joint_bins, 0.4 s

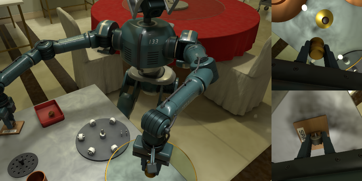R joints 85 52 -95 49 93 -82 61, 549 -500 768, -1 -1 -100, -90 -43 1, 27. L joints 104 18 -116 44 116 -85 22, 628 205 880, 0 -1 -100, 0 -100 1, 34. Torso joints 265. Base. Camera 1018 291 1491, -76 -27 -60, -33 94 0

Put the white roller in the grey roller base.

139 131 131 132 125 115 130 32 128 128 128 128 128 128 128 41 128 128 128 128
